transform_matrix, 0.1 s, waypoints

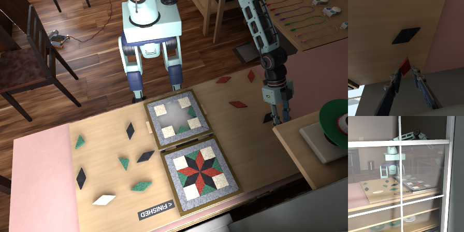R 617 489 89, 55 21 -81, -34 94 1, 33. Base. Camera 960 16 870, -51 5 -86, 16 99 -4
matrix: -0.764 -0.344 0.545 0.617 -0.272 0.939 0.211 0.489 -0.585 0.013 -0.811 0.089; gripper: 0.033
base: 0.000 0.000 0.000

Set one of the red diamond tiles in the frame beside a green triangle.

matrix: -0.766 -0.374 0.523 0.594 -0.305 0.927 0.217 0.411 -0.566 0.007 -0.824 0.089; gripper: 0.025
